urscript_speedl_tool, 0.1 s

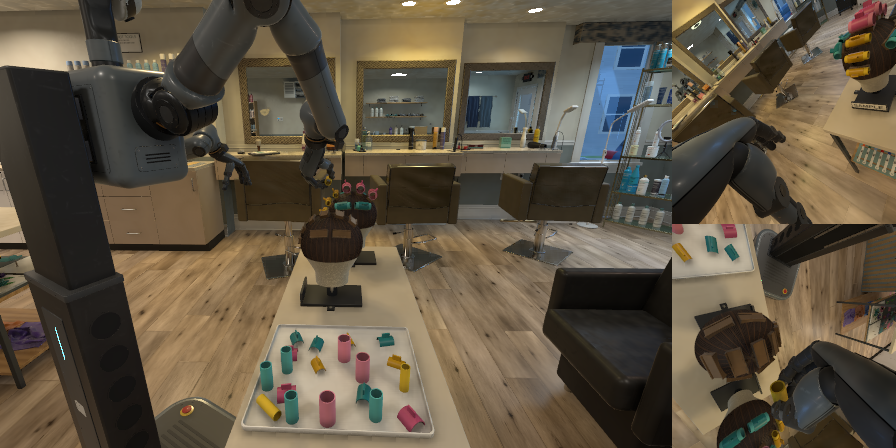R -29 171 986, 47 57 68, -75 66 -3, 13, tips 16 31 123, 25 61 124, 6 59 125, -14 43 56. L -394 235 1266, 0 100 0, -51 0 -86, 96, tips 17 13 122, 29 -106 123, 6 -107 125, -18 -107 121. Base. Camera 568, 0 30 95, 100 1 0

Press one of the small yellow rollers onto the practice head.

speedl(in_tool([0.028, 0.226, -0.007, -0.41, 0.15, 0.59]), a=5) # right
rq_move(255) # right
set_thumb([0.000, 0.000, 0.000]) # right
set_index([0.000, 0.000, 0.000]) # right
set_middle([0.000, 0.000, 0.000]) # right
set_ring([0.000, 0.000, 0.000]) # right
speedl(in_tool([0.000, 0.000, 0.000, 0.00, 0.00, 0.00]), a=5) # left
rq_move(0) # left
set_thumb([0.000, 0.000, 0.000]) # left
set_index([0.000, 0.000, 0.000]) # left
set_middle([0.000, 0.000, 0.000]) # left
set_ring([0.000, 0.000, 0.000]) # left
set_base([0.000, 0.000, 0.00])
